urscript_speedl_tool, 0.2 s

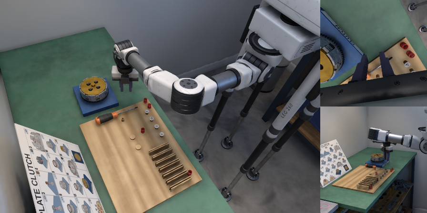R -97 842 766, 0 100 0, 100 0 4, 27. Base. Camera 933, 5 78 62, 100 -7 0

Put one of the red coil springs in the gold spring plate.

speedl(in_tool([-0.020, 0.214, 0.066, 0.03, -0.01, 0.53]), a=5)
rq_move(192)
set_base([0.000, 0.000, 0.00])
